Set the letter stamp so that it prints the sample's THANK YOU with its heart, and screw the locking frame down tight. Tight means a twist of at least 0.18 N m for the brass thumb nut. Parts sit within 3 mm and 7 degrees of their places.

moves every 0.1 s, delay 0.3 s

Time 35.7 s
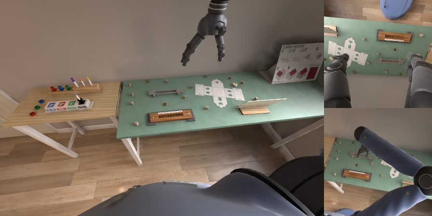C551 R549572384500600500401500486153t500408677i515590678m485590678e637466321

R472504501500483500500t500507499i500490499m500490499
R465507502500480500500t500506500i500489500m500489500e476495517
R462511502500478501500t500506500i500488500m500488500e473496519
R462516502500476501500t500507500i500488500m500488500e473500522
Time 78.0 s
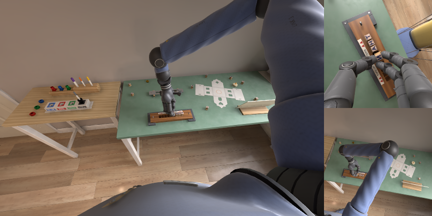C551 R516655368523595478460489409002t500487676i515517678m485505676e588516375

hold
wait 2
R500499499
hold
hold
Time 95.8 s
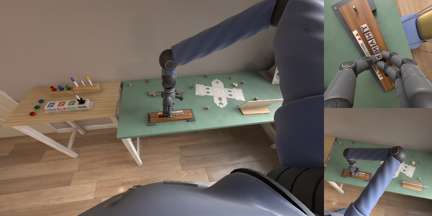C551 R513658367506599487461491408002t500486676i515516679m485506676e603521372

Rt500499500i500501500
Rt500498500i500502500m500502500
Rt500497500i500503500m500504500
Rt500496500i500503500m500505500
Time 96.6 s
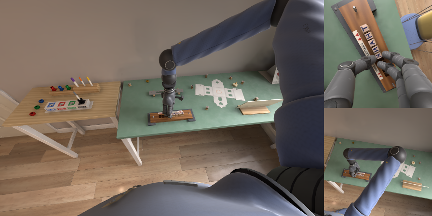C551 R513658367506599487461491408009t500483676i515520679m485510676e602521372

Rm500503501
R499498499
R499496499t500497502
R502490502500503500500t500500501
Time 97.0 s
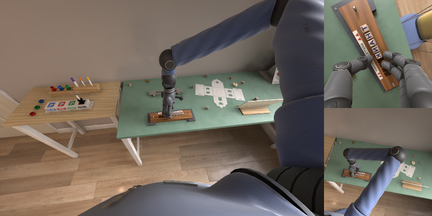C551 R513658367506599487461491408026t500474676i515524679m485521678e602521372

R506483507500507500500t500504500
R513480516500516499500
R522481526500527499500t500504499e530495486
R529485535499534499500t500502500
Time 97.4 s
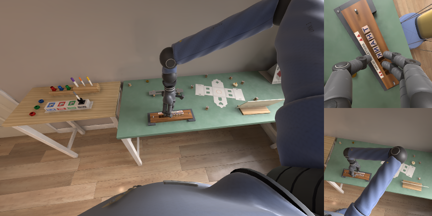C551 R514655368505599487458491410029t500472677i515523678m485522678e604520371

R532492538499537499500t500501500
R532497539499538499500
R532499540500539499500e530512486
R532499540500539499500e530510485
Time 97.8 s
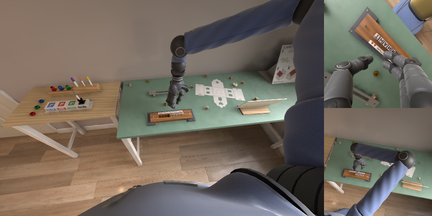C551 R524648381500599485425490435024t500476677i515523678m485522678e616518365

R533498539500539500500e528513485
R533498539500538500500e526515486
R533499539500539500500e521514488
R532500538500539500500
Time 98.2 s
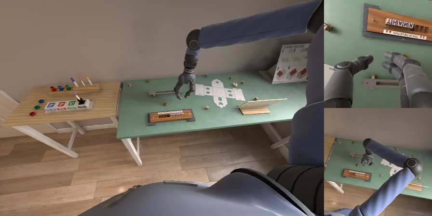C551 R538648399492599486401490489024t500476677i515523678m485522678e630523359

R532498539500539500500
R532498539500538500500
R533499538500538500500e511511493
R532499538501539500500
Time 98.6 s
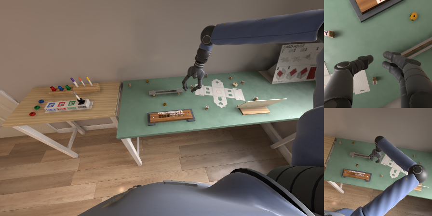C551 R553648417484598491412490547024t500476677i515523678m485522678e640528353

R532498538501539500500
R532498539501539500500
R531498539501539500500e502511500
R530499538502539500500e499509502
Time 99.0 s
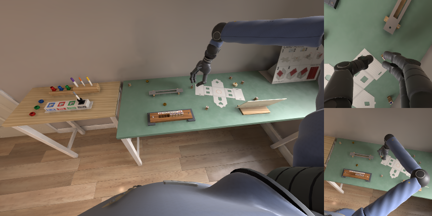C551 R568648435481598501454490588024t500476677i515523678m485522678e646533349

R530500539502538500500e495509505
R531503539502538500500
R531507539502539500500
R528510536502536499500
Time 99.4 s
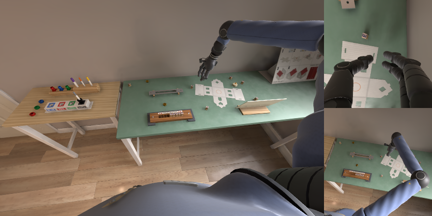C551 R582648453483598512513490599024t500476677i515523678m485522678e647538349

R524511532502532499500e482515515
R517509523502523499500e485509512
R508504512502513499500e491507507
R502500504
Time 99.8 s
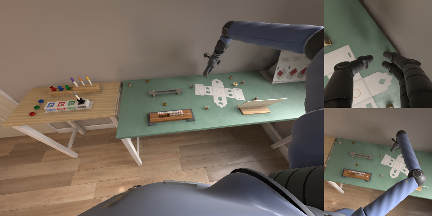C551 R596652470492598520564490577024t500476677i515523678m485522678e642543352

R499498500501501499500
hold
hold
R499499499500500500500
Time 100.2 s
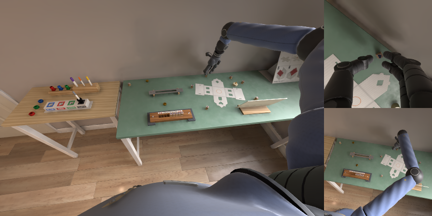C551 R601654476496597522576489564024t500476677i515523678m485522678e639545355

hold
hold
hold
hold
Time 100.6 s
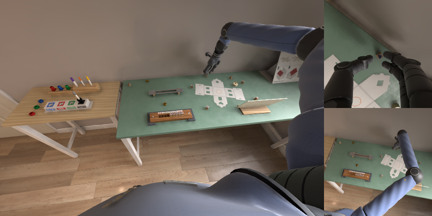C551 R601654476496597522576489564024t500476677i515523678m485522678e639545355

hold
R499497499
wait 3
R500499499
R502500499
R503502500500501500500
R503504500
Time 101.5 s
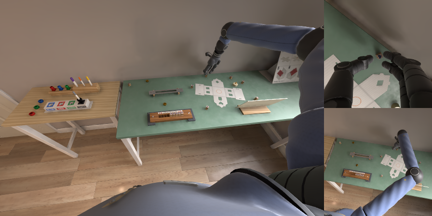C551 R601654476496597522576489564024t500476677i515523678m485522678e639545355

R503507500
R503508500
R501508500
R500508499
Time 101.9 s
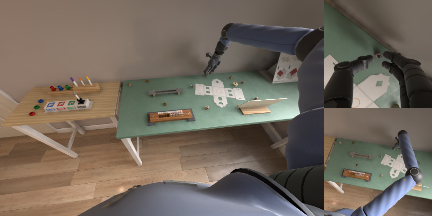C551 R602656476496597522577489563024t500476677i515523678m485522678e639546356

R499506498
R499505498
R499503499
R499501499
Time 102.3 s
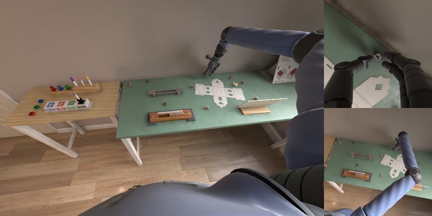C551 R603660476496597522577489563024t500476677i515523678m485522678e638548356

hold
Rt500504500i500495500m500496500
Rt500505500i500494500m500495500
Ri500494500m500495500
Rt500504500i500494499m500495500
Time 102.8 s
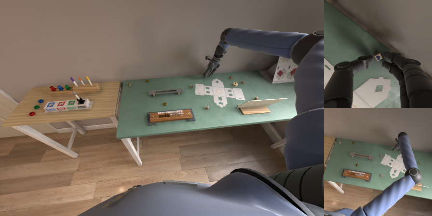C551 R603662477496597522577489563024t500476676i515523678m485522678e638550356

Rt500504500i500494499m500495500
Rt500504500i500494500m500495500
Rt500499500i500501500m500495500
Ri500501500m500495500
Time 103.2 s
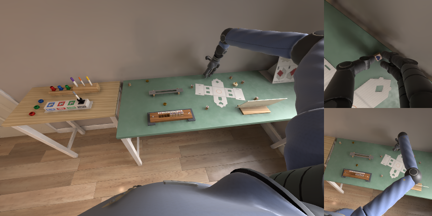C551 R603662477496597522577489563013t500481676i515517678m485517678e638550356

Rm500495500
Rt500501500i500497499m500500499
Rt500505499i500494498m500499499
Rt500507498i500493498m500497498
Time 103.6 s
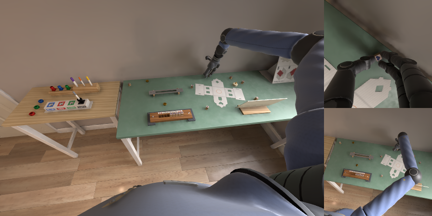C551 R603662477496597522577489563009t500482676i515516679m485511678e638550356

Rt500508497i500493497
Rm500497499
Rt500506498i500492497m500498499
Rt500503499i500494498m500501500
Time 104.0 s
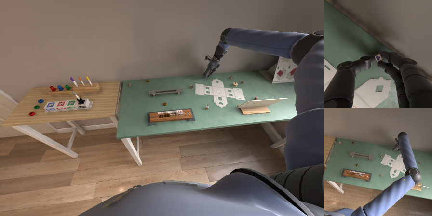C551 R603662477496597522577489563006t500483676i515515678m485509677e638550356

Rt500501500i500495499m500502501
hold
R499497499
R498493498t500502499
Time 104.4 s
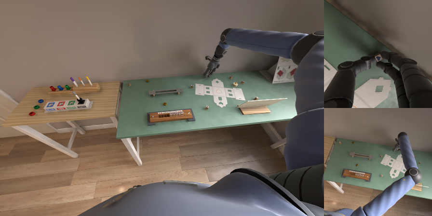C551 R603662477496597522577489563004t500484676i515515678m485506676e638550356

R495485494500496500500t500502499m500501500
R491477489501491501500e506489495
R483472479501482501500e514484489
R475472470501473502500t500503499e517485486
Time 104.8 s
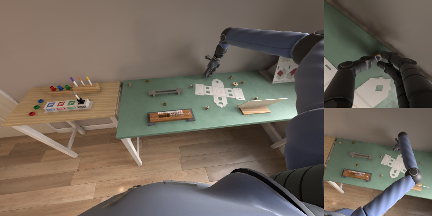C551 R602660476496597522576489564006t500483676i515515679m485508677e638549356

R469479463500467502500t500504499m500499500
R466482462500463503500t500505498i500495498
R465492460499462503500t500506498i500494498m500498499
R465497460499462504500m500498499e504495496
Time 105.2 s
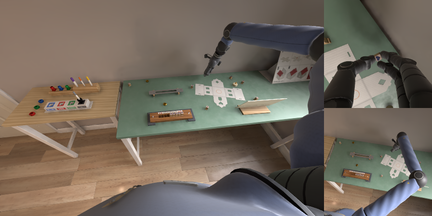C551 R594651466487597521553488584006t500483676i515515678m485508677e645543350

R464498460499462504500t500506498i500493497m500498499e499493500
R464498460498462503500i500492497e494494505
R464498460498462503500t500506498m500498500e488496510
R464498460498462503500e484494513
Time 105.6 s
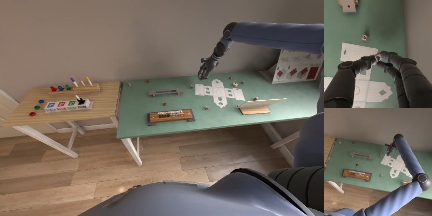C551 R579648449475596511499489599004t500484676i515515679m485507676e650539345

R464499460497462503500e480492516
R463499461497462502500e474491520
R463499461497463502500e469489522
R462498461496462502500e464485524
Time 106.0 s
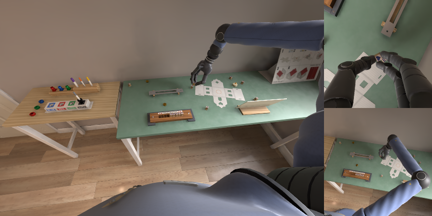C551 R563648431470595493445489583003t500484676i515515678m485505676e648536348

R462498460496462501500
R462498460497462500500
R462499459497462500500
R462499460496463500500e447485525
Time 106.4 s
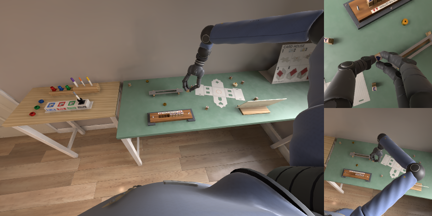C551 R548648414478594474409490540003t500484676i515515678m485505676e636530356

R462498460496462499500e442482524
R462498460497462499500e439484522
R462498458497463499500e438485519
R462498458498463498500t500504499i500493498m500501501
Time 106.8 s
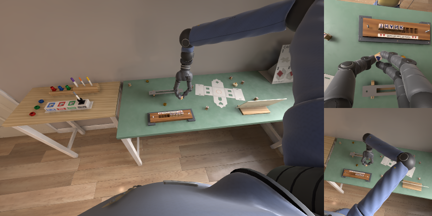C551 R532648396497593462402491485003t500484676i515515678m485505676e617523366

R464499460498464498500t500503499i500494498m500502501
R467502463498467498500t500502499i500495498m500503500e437489509
R474507471498475499500m500502500e444489505
R482511480499483499500t500503499e453487501
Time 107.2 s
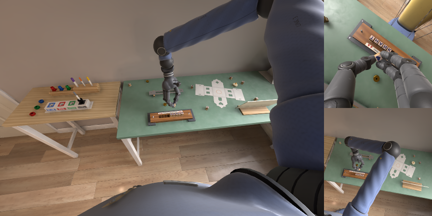C551 R517648378521591465426492434004t500484676i515515679m485505677e591515374

R491512490500492500500e473496501
R497512496500497500500t500505498i500494498m500499500
R500508499
R500504499t500503499i500495499m500501500
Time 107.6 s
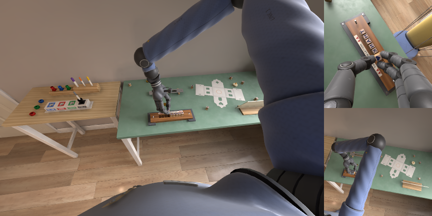C551 R508652367534590473452492412005t500483676i515515678m485507677e566509376

Rm500501500
hold
hold
hold
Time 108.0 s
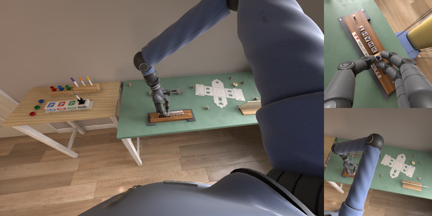C551 R507656367534590473453491412005t500483676i515515679m485507677e563511377

hold
hold
hold
R499500499
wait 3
R501499499500499501500
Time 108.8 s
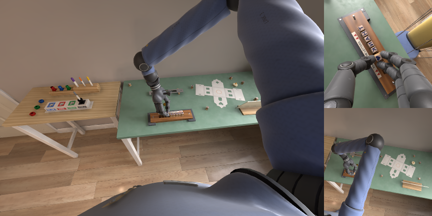C551 R507656367534590473453491412006t500483676i515515679m485507677e563511377

R502501498501497502500
R503502497501495502500
R502502498
R500502499
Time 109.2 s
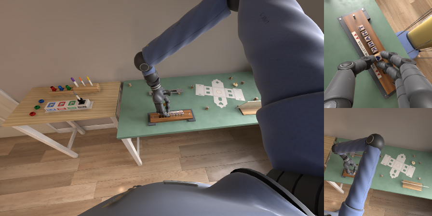C551 R508656367534590474455491411006t500483676i515515679m485507677e564511377

R499502499
R499502499
R498501500
R499499499
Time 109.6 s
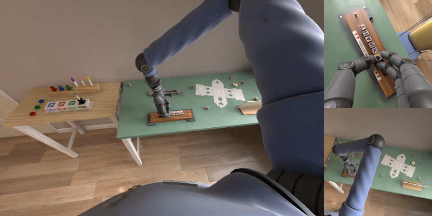C551 R508658367533591475458491410006t500483676i515515679m485507677e565512377

R500499498t500504499i500494498m500499500
hold
hold
hold
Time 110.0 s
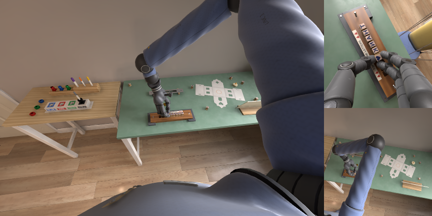C551 R508658367533591475458491410005t500483676i515515679m485507677e565512377

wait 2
R499498498
R499496498
R499495499
R499495500t500503499i500495498m500501500
R500496500
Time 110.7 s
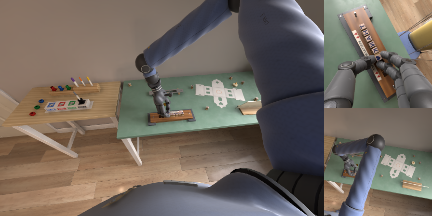C551 R508658367533591475458491410005t500484677i515515679m485507677e565512377

R500496499
hold
R499498499
hold
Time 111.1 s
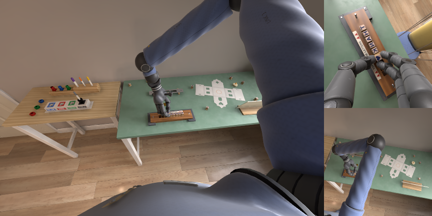C551 R508656367533591475458491410005t500483677i515515679m485507677e565511377

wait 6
R499499499500500501500
R499499499501499502500
hold
R499501498
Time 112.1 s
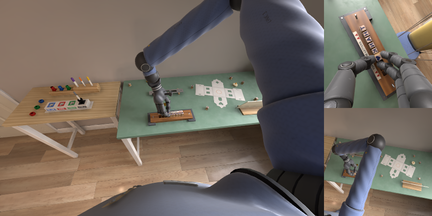C551 R508656367533591475458491410005t500483677i515515679m485507677e566511377

R499503498
hold
R499501500
R498500500
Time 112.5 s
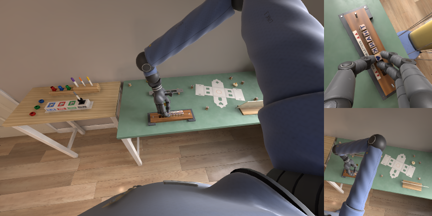C551 R508657367532592476459491409005t500483677i515515679m485507677e567511377

R497499500
R497499501
R498499500501500502500
R500500498503500505500
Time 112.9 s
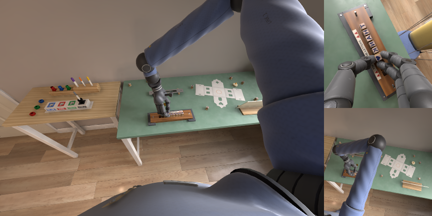C551 R508657367532592476459491409005t500483677i515515679m485507677e567512377

R503500497505500508500
R504500496506500510500
R503500496506500510500
R503501497505500509500t500504498i500494497m500499500
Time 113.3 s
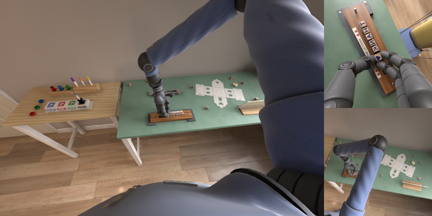C551 R508658367527594479460491409005t500483677i515515679m485507676e570512376

R502501497504500507500t500505498i500493497
R498499499499500498500t500505498i500492497m500498500
Rt500506498
R497499500499500498500
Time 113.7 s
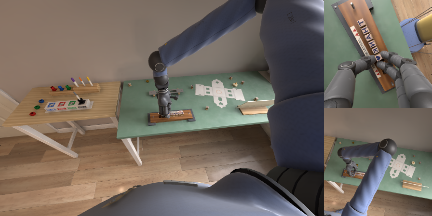C551 R509658367514598487461494408005t500484676i515515678m485507677e585512374

hold
hold
hold
Rt500504499i500494498
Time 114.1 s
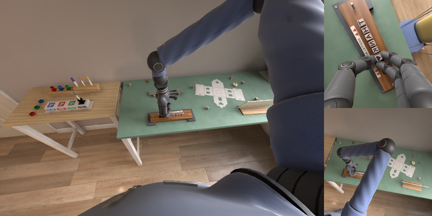C551 R509658367517598486461493408003t500484676i515515678m485505677e584512375

Rt500501500i500498500
Rt500499500i500501500m500501500
Rt500498500i500502500m500503500
Rt500496500i500503499m500504500
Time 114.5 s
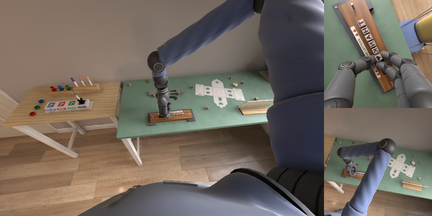C551 R509658367516598486461493408004t500484676i515515679m485505677e583512375

Rt500495500i500504499m500505500
Rt500491500i500506499m500513501
Rt500490500m500513501
Rt500491501i500503500m500510501
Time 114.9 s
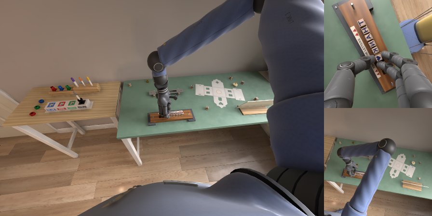C551 R509658367516598486461493408009t500482676i515518678m485508676e583512375

R499499499t500493501m500505501
hold
R499497499
R500494499500499500500
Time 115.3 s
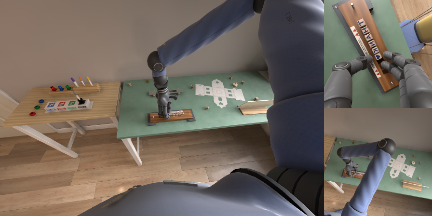C551 R509658367516598486461493408026t500473676i515523678m485521677e583512375

R504487500500496500500t500503500
R509481501500491501500t500506500
R518479502501481501500t500506500e514479490
R527482504501472502500e519476487
